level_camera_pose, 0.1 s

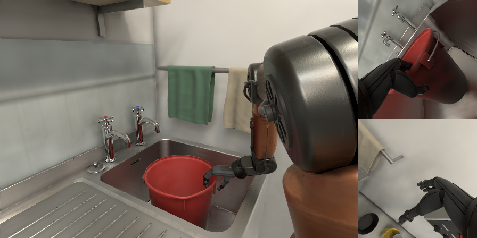R 470 -35 492, 0 100 0, 53 0 85, 81, tips 13 -10 103, 18 89 104, 3 90 105, -11 90 102. L 124 481 665, -30 95 11, 89 32 -33, 31, tips 13 -17 104, 18 -61 105, 3 -61 105, -11 -61 102. Camera 1324, 0 31 95, 100 1 0
R618491373500600500553500585081t500500500i500500500m500500500r500500500 L531620416470595511589532467031t500500500i500500500m500500500r500500500

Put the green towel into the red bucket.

L532617416470595511589532467043t500510500i500489500m500489500r500489500
